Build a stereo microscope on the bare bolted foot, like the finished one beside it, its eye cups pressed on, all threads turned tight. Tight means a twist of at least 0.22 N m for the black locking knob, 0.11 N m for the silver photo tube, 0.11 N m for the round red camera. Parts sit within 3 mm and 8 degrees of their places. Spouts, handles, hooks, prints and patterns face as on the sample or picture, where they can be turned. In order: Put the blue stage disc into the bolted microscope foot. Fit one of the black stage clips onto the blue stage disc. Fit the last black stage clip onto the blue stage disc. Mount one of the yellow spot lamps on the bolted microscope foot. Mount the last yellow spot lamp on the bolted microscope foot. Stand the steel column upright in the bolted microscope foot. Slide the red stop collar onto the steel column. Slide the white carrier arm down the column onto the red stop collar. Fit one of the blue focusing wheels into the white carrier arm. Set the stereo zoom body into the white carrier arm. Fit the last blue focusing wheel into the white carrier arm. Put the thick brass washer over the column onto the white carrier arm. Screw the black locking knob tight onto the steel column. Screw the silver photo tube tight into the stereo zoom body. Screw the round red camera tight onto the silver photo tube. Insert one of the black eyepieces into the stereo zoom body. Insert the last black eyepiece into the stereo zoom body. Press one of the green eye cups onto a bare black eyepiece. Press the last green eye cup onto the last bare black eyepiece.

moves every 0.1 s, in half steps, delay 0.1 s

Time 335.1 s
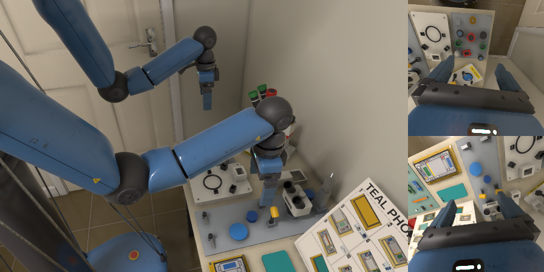C541 R534643363500600500489500599094e461598332 L497641462500600500488500599094e428607431

hold
B502504504
B505515515
B509530529
B513543540
B516551547
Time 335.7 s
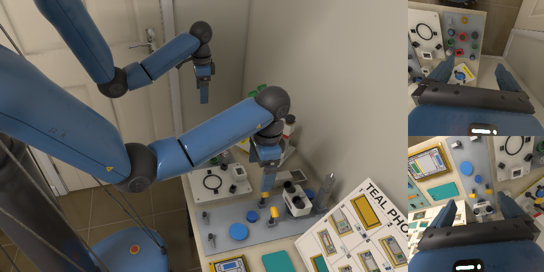C541 R535643383500600501481499598094e466598349 L492640480500600501481499598094e425607445

B517554550
B515551548
R497498494 L497496494 B512543540
B509530529
B505515516
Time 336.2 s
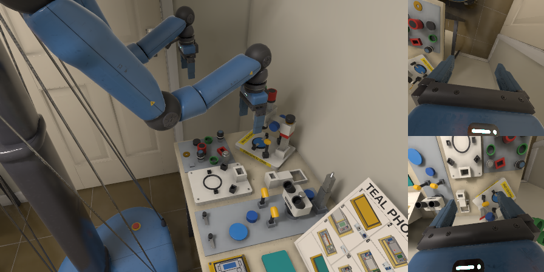C541 R534643437500600499465501594094e471598388 L475642525500600499465501594094e415607476

hold
hold
hold
hold
hold
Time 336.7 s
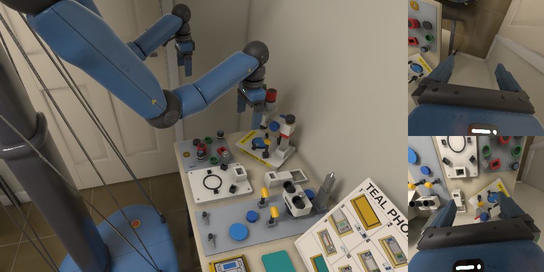C541 R534643436500600500464500593094e471598389 L474641523500600501464499593094e415607476

hold
hold
hold
hold
hold
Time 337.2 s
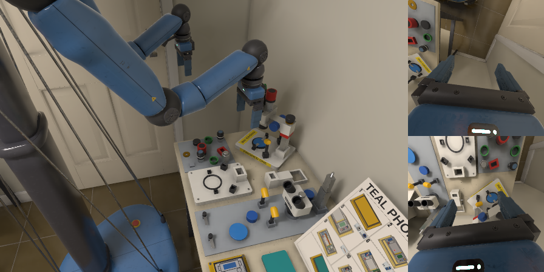C541 R534643437500600500464500593094e471598389 L474641524500600500464500593094e414607477

hold
hold
hold
hold
hold
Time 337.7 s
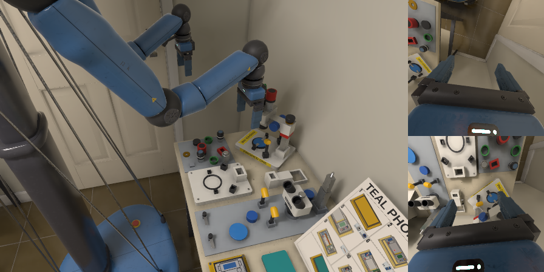C541 R534643437500600500464500593094e471598389 L474641524500600500464500593094e414607476

R500502497 L500502497
R500514500e500514500 L499514499e500514500
R500530500e500532500 L500530500e500532500
R499542501e500542500 L500542500e500542500
R500552500e499542499 L501550501e499542499
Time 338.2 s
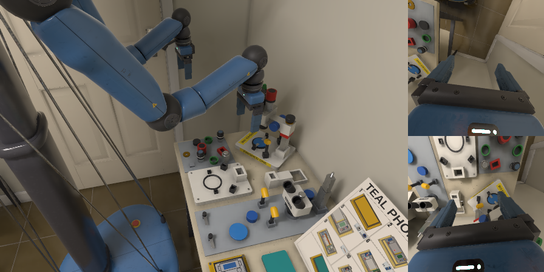C541 R534649437500600500464500593094e471604389 L474647524500600500464500593094e414613476

R500550500e499540499 L500550500e499540499
R499540499e500540500 L500540500e500540500
R500534500e500540500 L500534500e501540501
R500538500e500540500 L500538500e500540500
R500538500e500540500 L500538500e500540500
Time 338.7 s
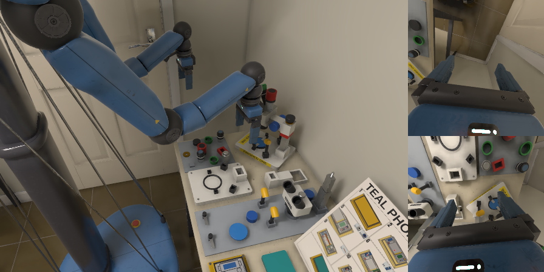C541 R534660437500600500464500593094e471613389 L474659524500600500464500593094e414622476

R500530500e500540500 L500530500e501540501
R500514500e501528501 L500514500e503528503
hold
hold
hold
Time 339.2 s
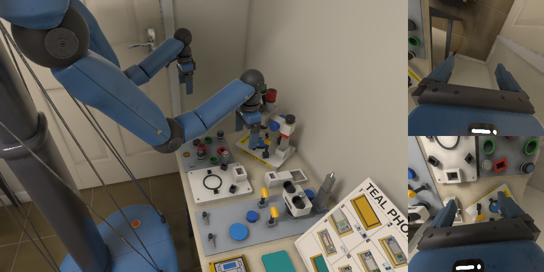C541 R534666437500600500464500593094e471621389 L474664524500600500464500593094e415630477

hold
R497506480500502500477
R493512456
R490516433500504500500
R488516417500508500500
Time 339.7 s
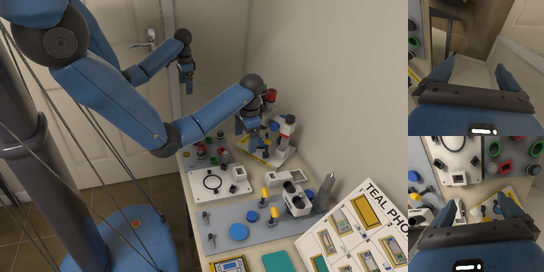C541 R533668429500600500466500594087e468624384 L474664524500600500464500593094e415630476

R485514405500512500500
R485512400500514500500
R485510400500516500500
R486510401497518500500
R486510401497518500500
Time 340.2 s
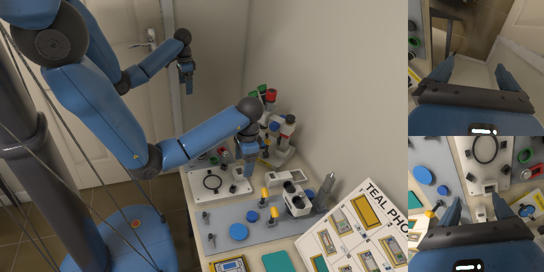C541 R528671401500600500480500598071e456630371 L474664524500600500464500593094e415630476

R485512400500520500500
R485514400500520500500
R486520401499516501500
R488530408497514500500
R489542415499512499500
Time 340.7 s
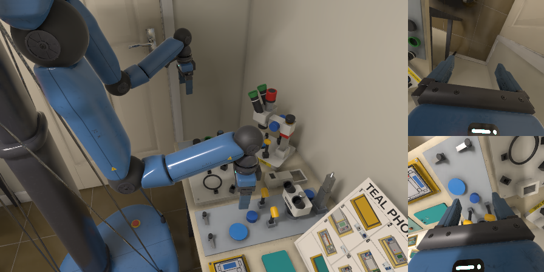C541 R525675376500600501495499600071e448632364 L474664524500600500464500593094e415630476

R490556436500508500500
R495564460499506501500
R497556480497504500500
R500538494
R500518500
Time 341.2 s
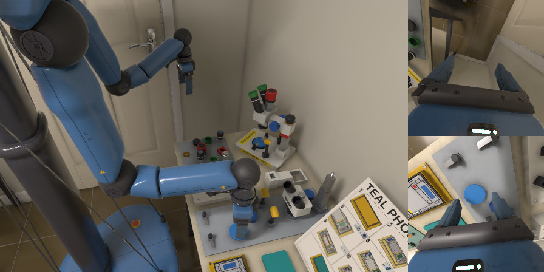C541 R523691364500600500501500600071e443632362 L474664524500600500464500593094e415630476

hold
hold
R500500500
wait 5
R499498501
hold
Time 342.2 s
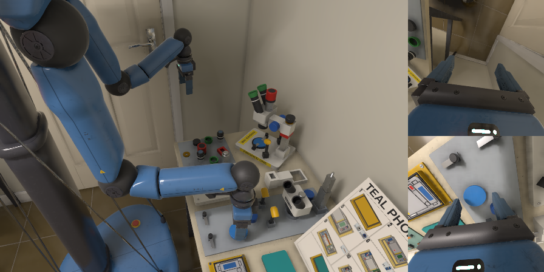C541 R523692364500600500501500600071e443632362 L474664524500600500464500593094e415630476

hold
hold
R503512497
R503524494
R501526496
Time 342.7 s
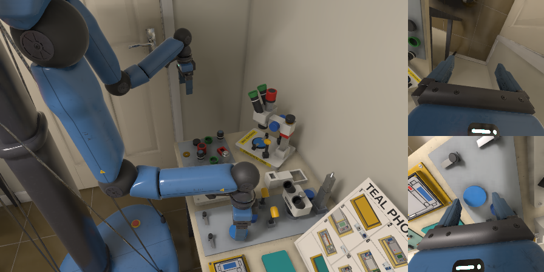C541 R523694363500600500501500600071e443632362 L474664524500600500464500593094e415630476

R499524499
R500514500
hold
hold
R499500501501500499460
